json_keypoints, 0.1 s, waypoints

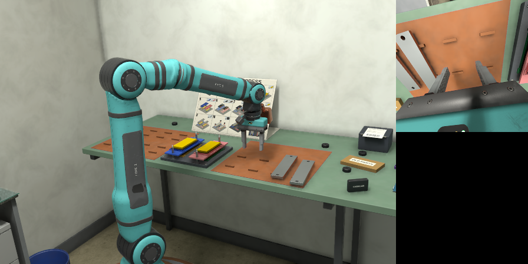R 465 -360 82, 0 1 -100, 28 96 1, 62. Base. Camera -1101 -532 683, 92 23 -32, 22 -97 -7
{"arm": {"points": [464.3, -360.9, 202.0, 453.2, -399.0, 81.5, 476.0, -320.3, 82.4]}, "base": [0.0, 0.0, 0.000]}

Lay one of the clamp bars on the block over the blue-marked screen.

{"arm": {"points": [447.5, -402.5, 199.5, 433.4, -441.0, 79.5, 460.4, -363.6, 79.5]}, "base": [0.2, -0.8, 0.000]}
